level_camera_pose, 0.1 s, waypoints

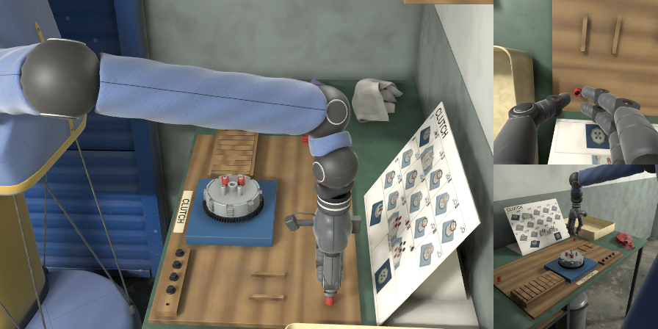R 132 928 985, 0 100 0, 8 0 100, 18, tips 0 -21 176, 15 19 178, -15 19 178. Base. Camera 1805, -2 56 83, 100 3 0
R533732496500600500508500600018t500500500i500500500m500500500 B500500500

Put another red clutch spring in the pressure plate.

R533735496501600500507500600017i500500499
